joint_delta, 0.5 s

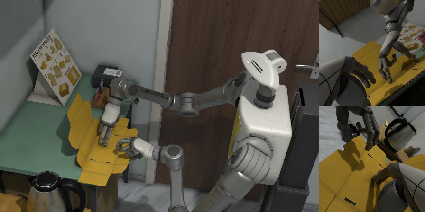R joints 35 30 -17 98 68 -86 -49, 658 -185 15, 15 2 -99, 10 99 3, 104, tips 9 -11 133, 25 112 135, 6 113 134, -11 43 71. L joints 25 13 -69 105 -51 -73 79, 557 -70 34, 70 -10 -71, -70 9 -71, 51, tips 13 -16 134, 25 -83 136, 7 -82 135, -11 -44 72. Torso joints 616. Base. Camera 273 1370 1347, 9 -81 -58, -98 -16 8

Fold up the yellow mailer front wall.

R499498493490494501497500t500501500i501501500m501500502r500500500 L545488544516583483435488t501493500i500500500m500500500r500500500 B500500500
